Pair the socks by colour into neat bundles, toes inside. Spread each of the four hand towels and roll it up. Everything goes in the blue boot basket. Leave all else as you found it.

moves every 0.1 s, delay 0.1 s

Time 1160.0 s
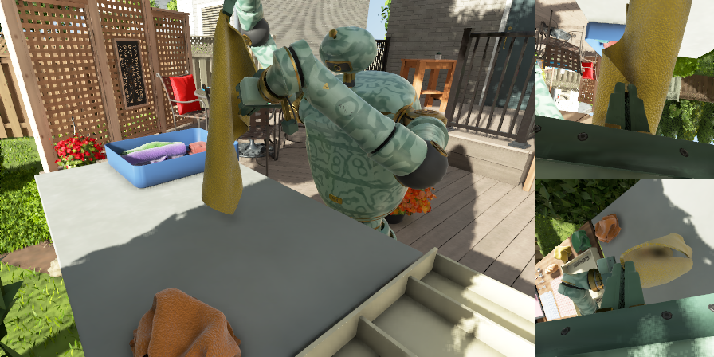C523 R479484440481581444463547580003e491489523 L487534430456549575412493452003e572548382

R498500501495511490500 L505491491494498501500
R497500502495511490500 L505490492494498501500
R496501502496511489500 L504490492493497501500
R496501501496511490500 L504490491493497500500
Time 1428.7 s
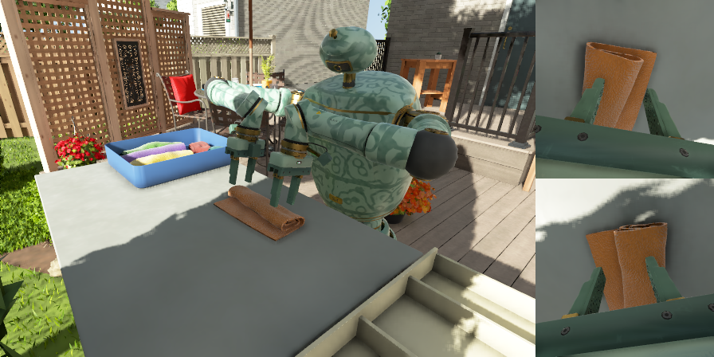C523 R482591457484598486567521571053e457535528 L509592423481597486428477435051e574544382

hold
R501499501
hold
hold
R505507505500501501507 L504507505500500500512
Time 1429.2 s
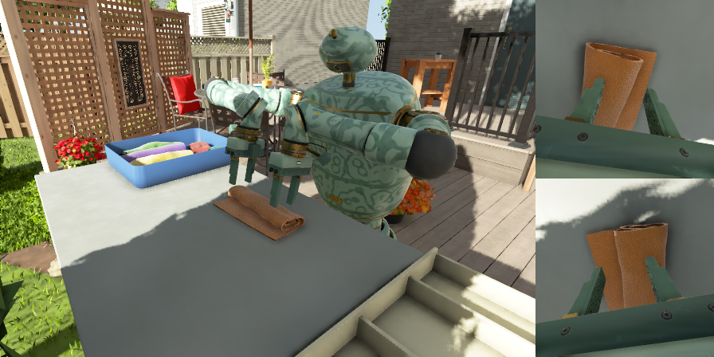C523 R482591457484598486566521572053e457535528 L509592423482597486428477435051e574544382

R510514509500501501515 L508514509500500500523
R512516511499500501500 L510516510500500499500
R511516510499500502500 L509516509
R507515506 L506514506
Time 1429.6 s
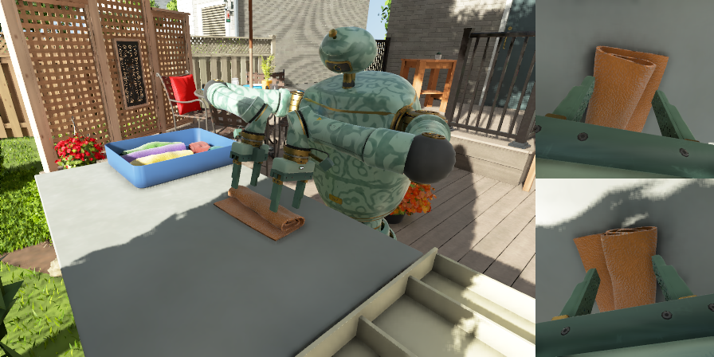C523 R486597461482597486567523571068e456538529 L512598426483597486427478435074e573547382

R503513502 L502513502
R501513501 L501513500
R500512501500500500492 L500512500500501500491
R499507499499500501500 L499507499
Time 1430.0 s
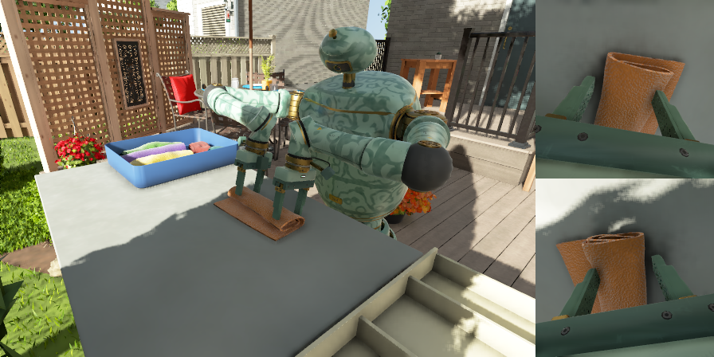C523 R487603461481597486567523571068e456542528 L513604427483597486427478435074e573551382

R498502498499500502485 L498502498499500502491
R498500498499500502500 L497500497498500503500
R497500498498500502490 L496499497498500502490
R497501498498500502490 L495499497498500502500
